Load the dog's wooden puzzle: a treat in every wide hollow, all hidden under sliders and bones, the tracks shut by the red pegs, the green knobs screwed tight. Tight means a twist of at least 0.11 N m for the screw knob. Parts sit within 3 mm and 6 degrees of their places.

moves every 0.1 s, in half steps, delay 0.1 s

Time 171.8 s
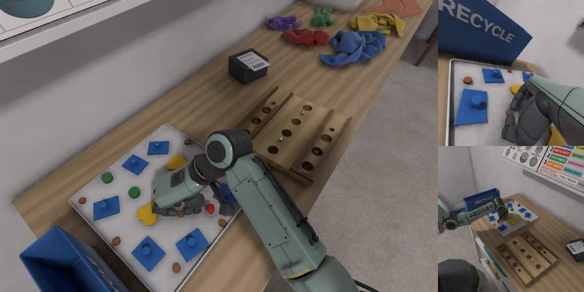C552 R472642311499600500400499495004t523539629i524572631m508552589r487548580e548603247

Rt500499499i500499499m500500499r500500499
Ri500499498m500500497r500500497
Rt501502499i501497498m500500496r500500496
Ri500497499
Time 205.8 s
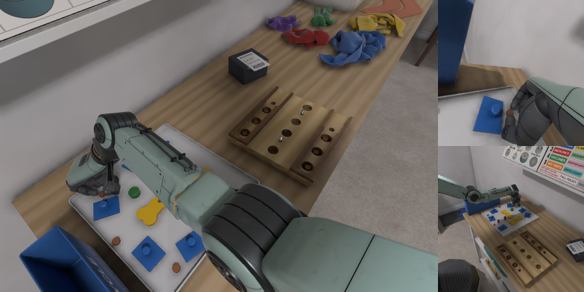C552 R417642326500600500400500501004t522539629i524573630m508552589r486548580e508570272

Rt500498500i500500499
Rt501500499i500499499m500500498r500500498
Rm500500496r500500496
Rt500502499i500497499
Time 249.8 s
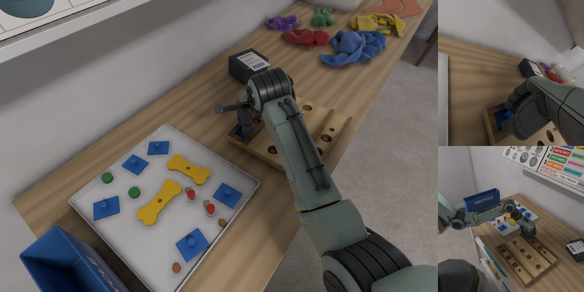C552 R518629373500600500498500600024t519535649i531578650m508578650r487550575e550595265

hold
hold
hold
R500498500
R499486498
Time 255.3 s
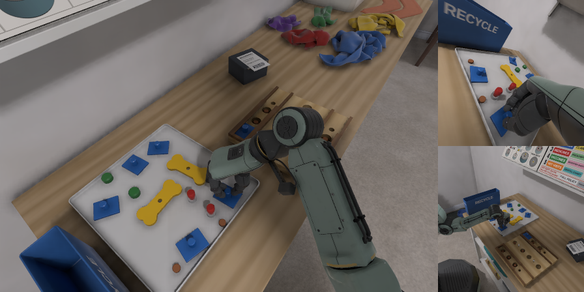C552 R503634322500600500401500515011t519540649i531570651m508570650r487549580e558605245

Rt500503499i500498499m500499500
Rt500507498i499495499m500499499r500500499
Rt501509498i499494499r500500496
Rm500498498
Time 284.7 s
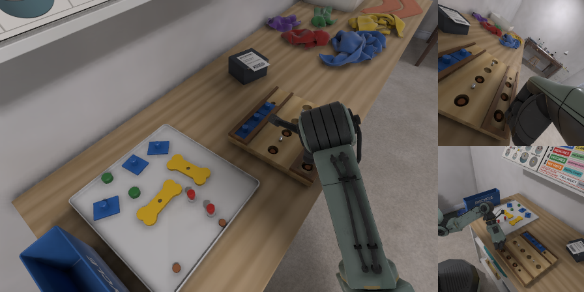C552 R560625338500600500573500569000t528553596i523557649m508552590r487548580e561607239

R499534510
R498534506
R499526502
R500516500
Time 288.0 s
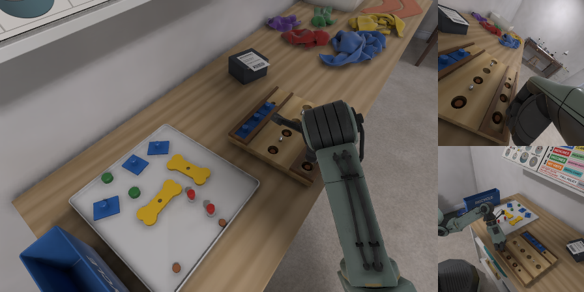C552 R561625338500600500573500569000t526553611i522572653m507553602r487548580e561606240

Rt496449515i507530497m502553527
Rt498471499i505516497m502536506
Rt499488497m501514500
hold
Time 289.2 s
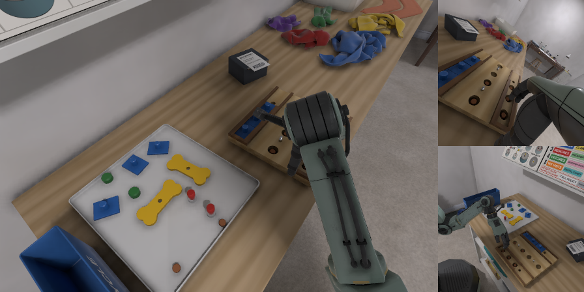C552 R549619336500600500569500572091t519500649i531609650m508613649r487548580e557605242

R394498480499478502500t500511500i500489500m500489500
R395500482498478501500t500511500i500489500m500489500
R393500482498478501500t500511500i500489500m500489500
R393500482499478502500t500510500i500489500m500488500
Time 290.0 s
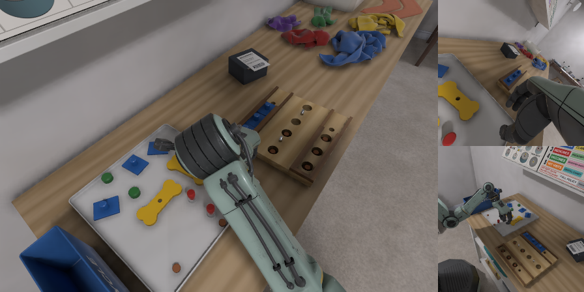C552 R502617328501600500542499591039t519525649i531582650m508585650r487548580e543603243

R393500482499478502500t500503500m500496500
R393500482499478502500t500504500m500499500
R394500480499478502500t500502499i500498499m500497499r500500499
R395500481499478502500t500501500i500500499m500499500r500500499
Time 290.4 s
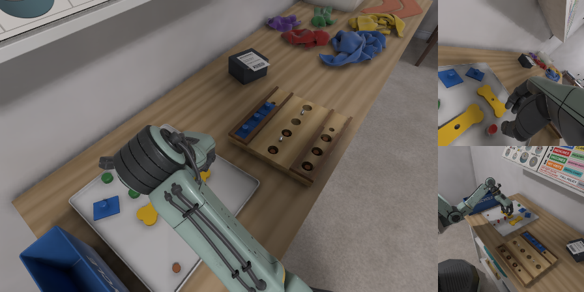C552 R478618324501600500526500597027t519532649i531578650m508578650r487548580e533599245

R395500482499478502500t500501500i500501500m500501500r501500500
R395500482499478502500i500501500m500501500r500500501
R393500482499476502500i500500501
R393502482499476502500
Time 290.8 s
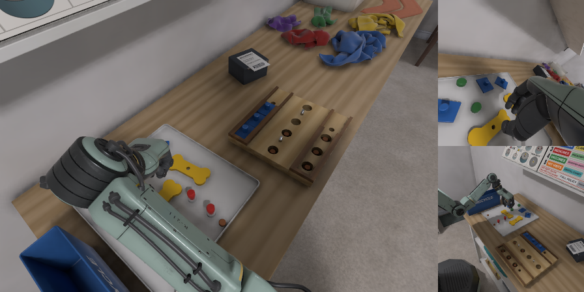C552 R455618320501600499510500600025t520534649i531578650m508578650r487548580e522594246

R395506482501478502500
R403512485501482502500
R419518487499490504500
R440522490499494504500
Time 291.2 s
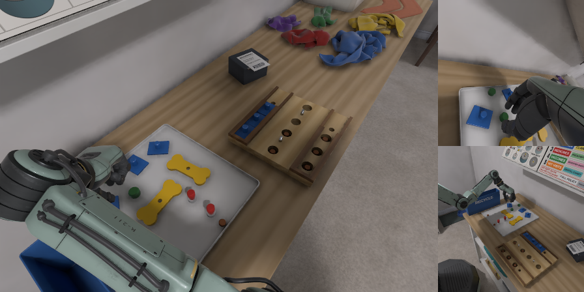C552 R432619316502600500493500600024t520534649i531577650m508578649r487548580e510586247

R466522495
R484516498
R494508500
hold
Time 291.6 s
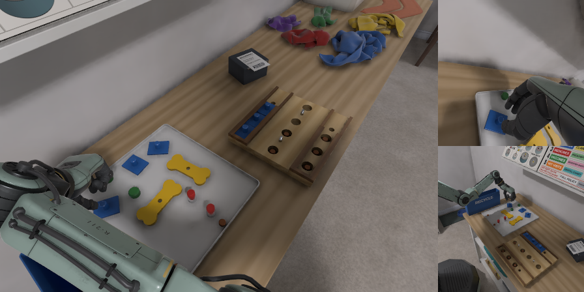C552 R423624315501600499491501600024t520534649i531577650m508578649r487548580e505583247

R502500501
hold
hold
hold
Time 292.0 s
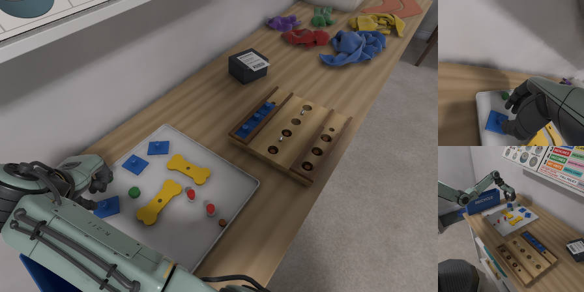C552 R423624315500600499491501600024t520534649i531577650m508578649r487548580e505583247

hold
R500514500502500501500
R500530500
R500540500
R500542500
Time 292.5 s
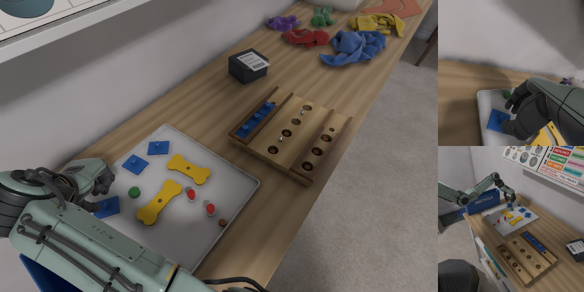C552 R423628315500600500491500600024t520534649i531577650m508578649r487548580e506583247

R502534501
R502520501
R500508500
hold
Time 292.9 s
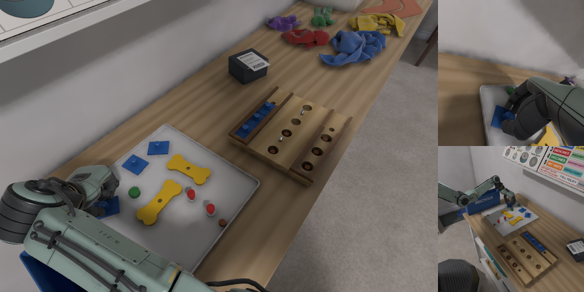C552 R423634315500600500491500600024t520534649i531577650m508578649r487548580e507584247

R500500500
hold
Rt500502500i500497500m500499501
Rt500505500i500494499m500496500
Ri500494500
Rt500505500i500494500m500495500
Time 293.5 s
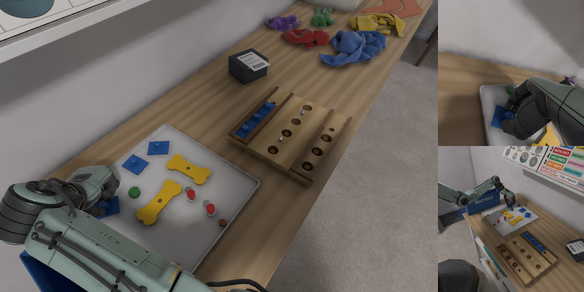C552 R423634315500600500491500600021t520536649i531575650m508577650r487548580e507584246

Rt500504500i500495500m500495500
Rt500504500i500494500m500495500
Rt500499500i500499500m500495500
Rt500501500i500498500m500499500
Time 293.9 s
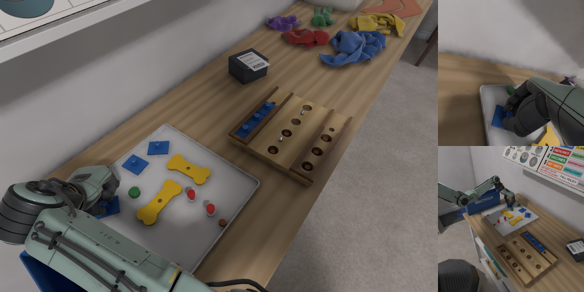C552 R423634315500600500491500600011t520540649i531569651m508571650r487548580e507584246

Rt500506498i499497498m500499499r500500498
Rt501510497i499496498m500498498r500500496
Rt501508498m500498499
R500496500i499496499m500497499r500500496
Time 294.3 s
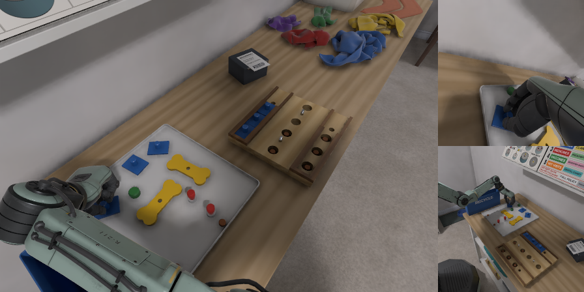C552 R423634315500600500491500600009t519541649i531568650m508570650r487548578e507584246

R500482500r500500497
R502462501r500500497
R513436506r500500497
R530418512
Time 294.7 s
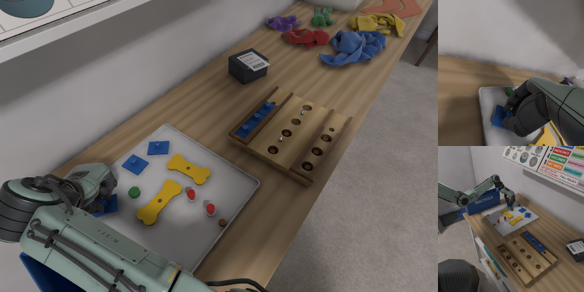C552 R423630315500600500491500600009t520541649i531568650m508570650r487548574e507584247

R558428522501498498500r500501498
R584450533501496498500t501508498i499495499r500501498
R599472539500494500500t501509498m500496499r500501498
R603486542500490500500i499495498m499496498r500501497
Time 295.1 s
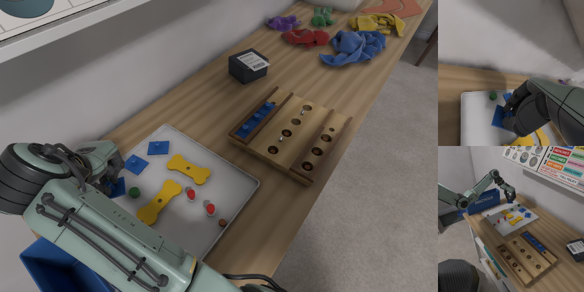C552 R435616319500600501489499599009t520541649i531568650m508570650r487549571e513588248

R605496542502488499500
R603498540502490499500r500501498
R603500540500490500500r500502499
R605500542500490500500
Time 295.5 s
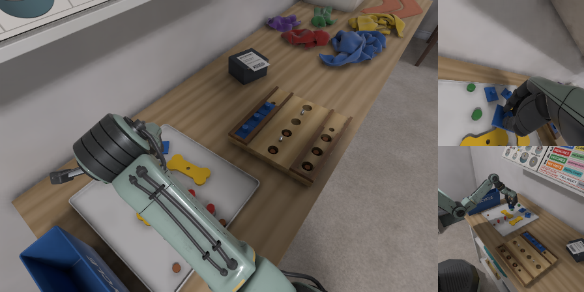C552 R457614328499600502482498598008t520541649i531568650m508569649r487550568e527596249

R605500540502490501500
R603500540502490501500
R601500539502490501500
R601500541502490501500
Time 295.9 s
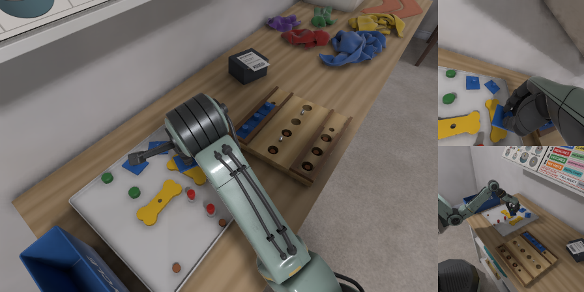C552 R480614337498600503473497596008t520541649i531568650m507569649r487552568e541600249

R603500540502490499500
R605500540502490499500
R603500542502490501500
R603500542502490501500
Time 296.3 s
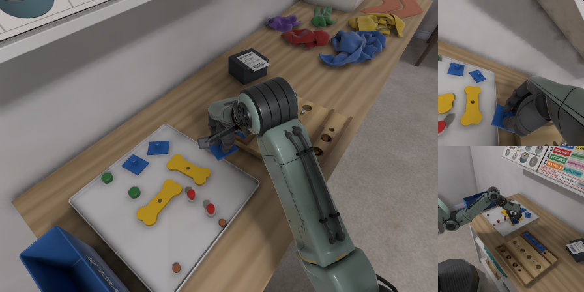C552 R503614346498600504466495594008t520541649i531568650m507569649r487552568e551602250

R603500540502490501500
R603500540502490501500
R603498540502490501500
R603500540502490501500
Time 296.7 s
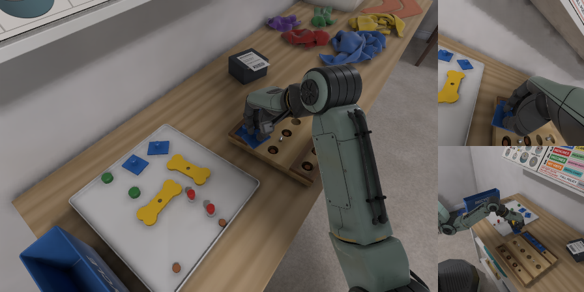C552 R526613355496600506458493590008t520541649i531568650m507569649r487552568e560602254

R603500542502490501500
R603500542500490500500
R603498540500490500500
R603498540502492501500
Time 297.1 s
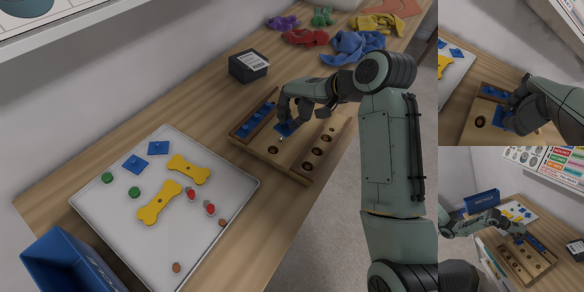C552 R549614364495600506451492587008t520541649i531568650m507569649r487552568e568599261

R603500540502492501500
R603502540502490501500
R603506542502490501500
R597512540502492501500t500509497
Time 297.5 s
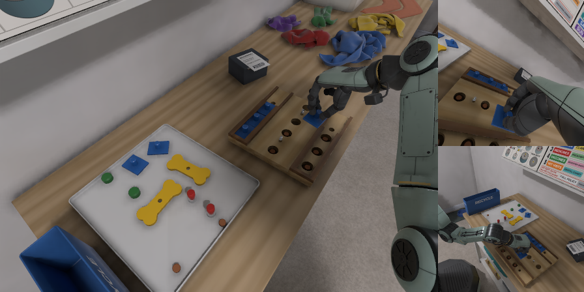C552 R572614373493600506444491583008t520541649i531568650m507569649r487552568e579594270

R582520532
R566526524502498499500
R540524515
R519520507
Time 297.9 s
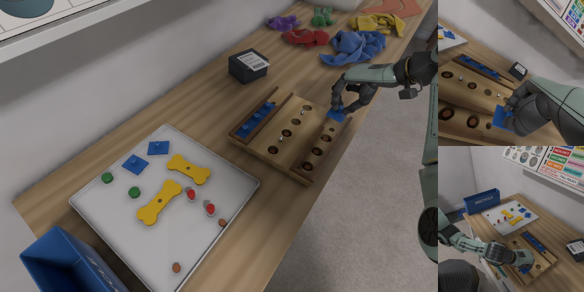C552 R590618380492599507441490580008t519542648i531568650m507570649r487552568e589587277

R506512502
R502504501500500500500t500506499i499496499m501498500
Rr500499501
hold
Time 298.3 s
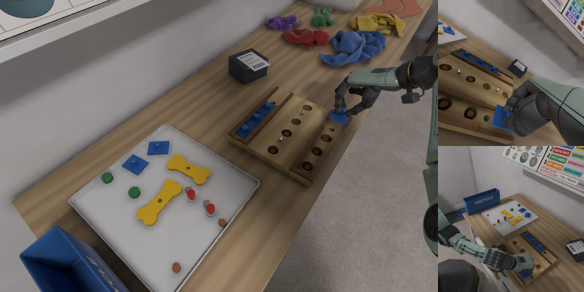C552 R593621381492599507440490580008t519542649i531568650m508570650r487552568e590586277

Rm500497499r500499502
hold
hold
R498510501
R496520501499502502500
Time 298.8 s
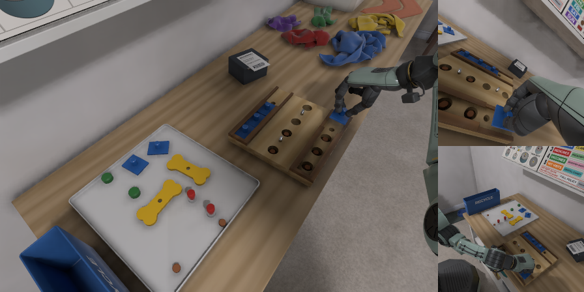C552 R593621381492599507440490580009t519541649i531568650m508570650r487551570e590586277

R496524501498502501500
R496522501498502499500
R498514499
R501508498
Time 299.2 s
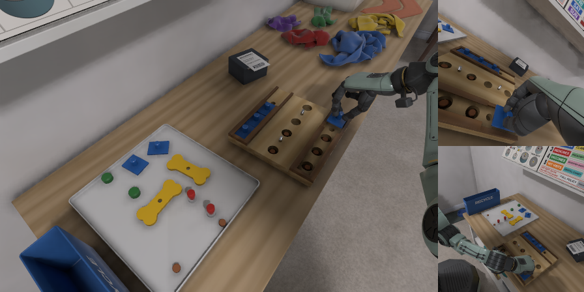C552 R592626381492599506442490581009t519541649i531568650m508570650r487551570e589586277

R502504499
R502502499499500498500
R500504500495500495500
R495506503494500492500
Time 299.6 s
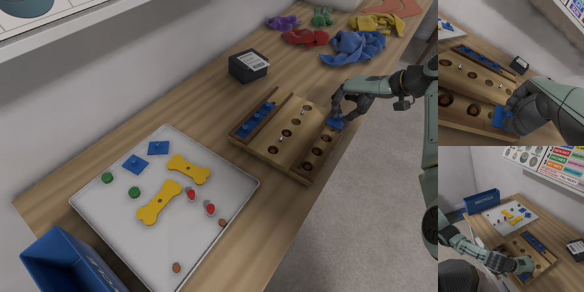C552 R592627381493600506442491581009t519541649i531568650m508570650r487551570e589587277

R493506502492500490500t501506498m500497498
R495506503492500490500
hold
hold
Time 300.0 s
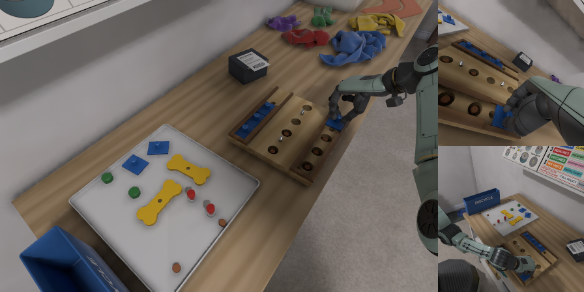C552 R592629381499600500441499581009t519541649i531568650m508570650r487551570e588585279

R500500500
hold
hold
hold
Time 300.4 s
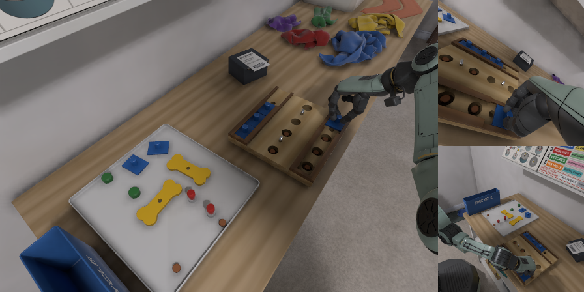C552 R592629381500600500441500581009t519541649i531568650m508570650r487551570e587585279

R494500492
R486500484
R473500468
R463500453
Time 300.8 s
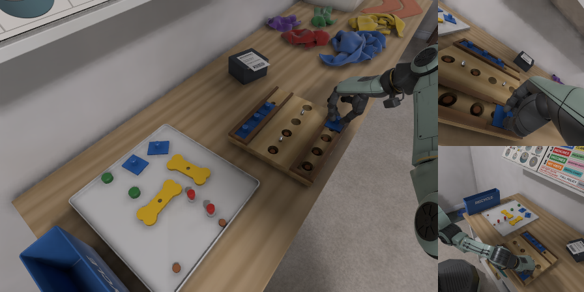C552 R590629380500600500441500581009t519541649i531568650m508570650r487551570e586587278

R455500443t502507498
R450500437t502508498
R449500437t502509498i499495499m499496499r500500499
R449500437r500501498
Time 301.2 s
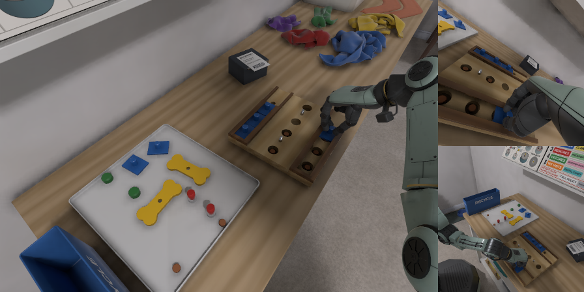C552 R581629368500600500441500581009t520541649i531568650m508570650r487551570e581595266

R449500437i499495498
R449500437
R450500437
R451500442
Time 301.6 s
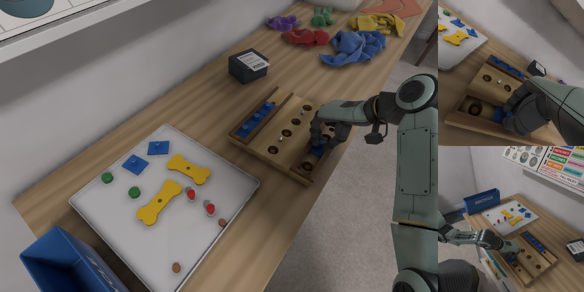C552 R570629354500600500441500581008t520541649i531568650m508569650r487552568e575602254

R458500449
R468500458
R478500473
R488500484
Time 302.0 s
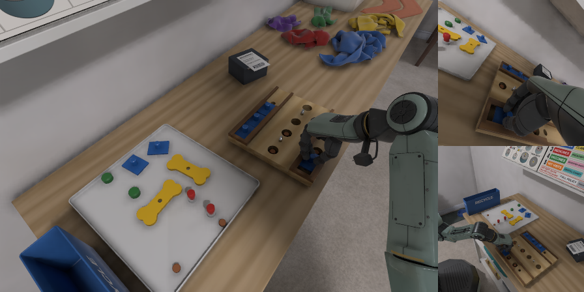C552 R560629343500600500441500581008t520541649i531568650m508569650r487552568e571606243

R494500492
hold
hold
Rt501507498i499496499m500497499
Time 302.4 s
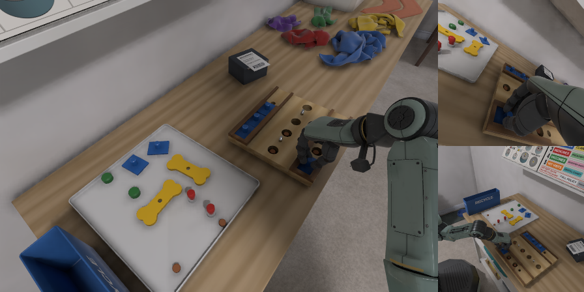C552 R559629340500600500441500581008t520541649i531568650m508569650r487552568e570606241

Rt500502500i500499500m500499500
Rt500499500i500501500m500501500
hold
Rt500499500i500501500m500501500
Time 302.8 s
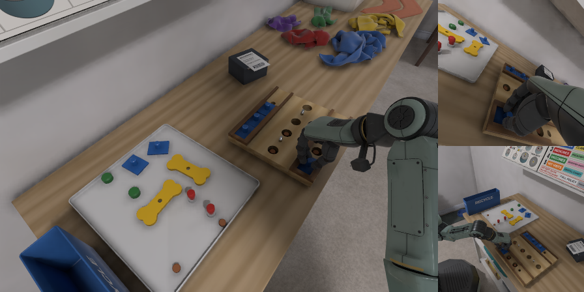C552 R559629340500600500441500581010t519540649i531569650m508570650r487552568e570606241

Rt500499500i500501500m500501500
Rt500497500i500503500m500503500
Rt500494499i500509499m500508499r500499503
Rm500507500r500499506
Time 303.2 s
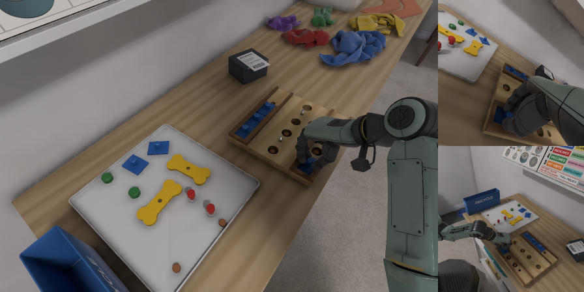C552 R559629340500600500441500581014t519538649i531571650m508572650r487552568e570606241

Rt500497500i499505500m500504500r500499506
Rr500499506
Rm501500500r500498505
Rr500498505
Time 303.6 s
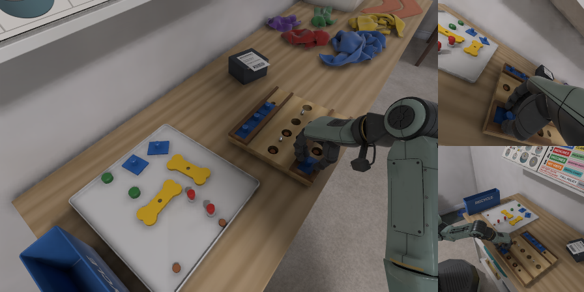C552 R559629340500600500441500581025t519534649i530578650m508578650r487550575e570606241

hold
R500498500
R496486501r500500501
R487470503
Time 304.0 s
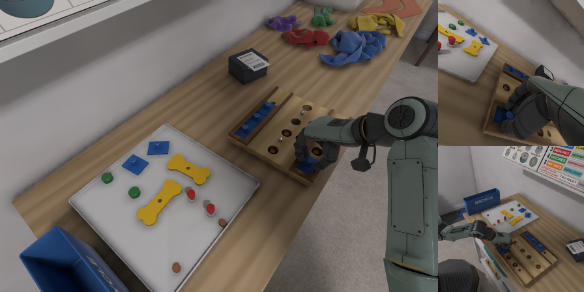C552 R558628340500600500441500581024t519534649i530578650m508578650r487548579e570606241

R461458508500504500500
R432454515500508500500
R410462520500512500500
R400478519500518500500
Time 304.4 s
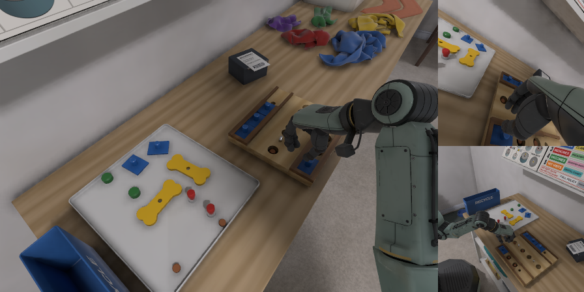C552 R548619343500600500445500583024t519534649i530578650m508578650r487549580e568605245

R397490520500520500500
R395496520500520500500
R395498522502520501500
R397498522501520502500
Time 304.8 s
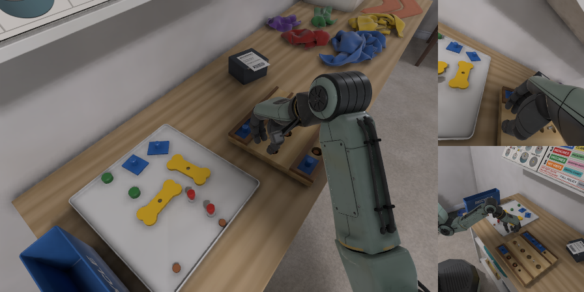C552 R525617348501600499458501591024t519534649i530578650m509578650r487549580e560603250

R397500520501520502500
R395500520502520501500
R395500520502520501500
R397500522502520501500
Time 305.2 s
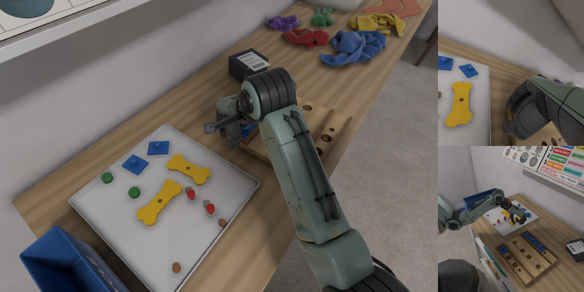C552 R502617352500600499473501596024t519534649i530578650m509578650r487549580e549600255

R397500522500520500500
R395500522500520500500
R397500522502520501500
R397502520502520501500
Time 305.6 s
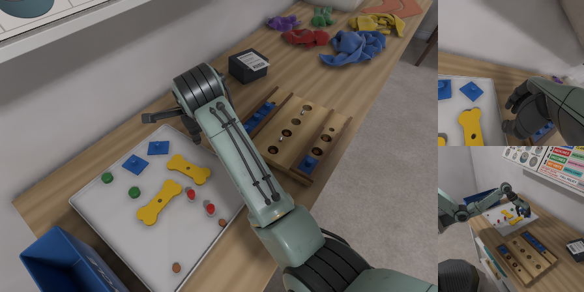C552 R479617357500600499488501599024t519534649i530578650m509578650r487549580e535593263

R402506519502518501500
R408508519501516502500
R419514516501512502500
R432520515502508501500
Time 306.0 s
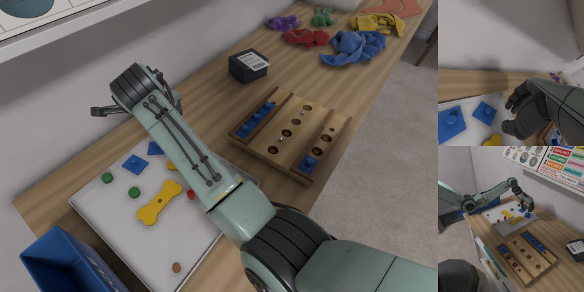C552 R458619362500600499502501600024t519534649i530578650m509578650r487549580e520581269

R456524511
R478520506
R495514503
hold
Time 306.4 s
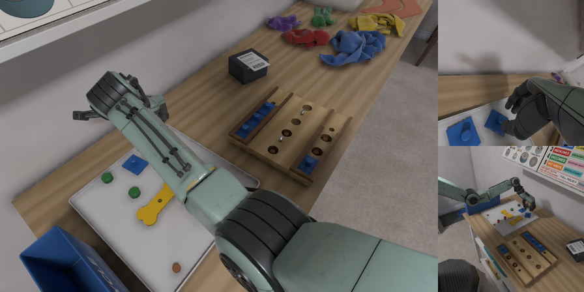C552 R449623364501600500504500600024t519534649i530578650m509578650r487549580e512573272

hold
hold
hold
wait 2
R499514502500502500500
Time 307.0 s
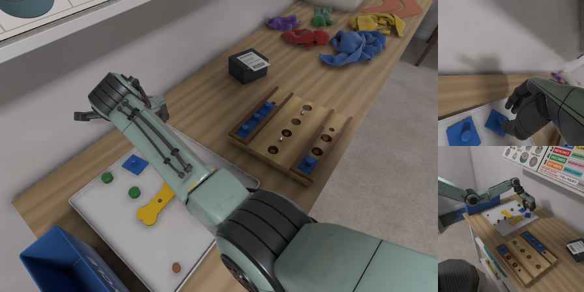C552 R449623364500600500504500600024t519534649i530578650m509578650r487549580e513574272

R499530502
R500542500
R500544500
R500534500
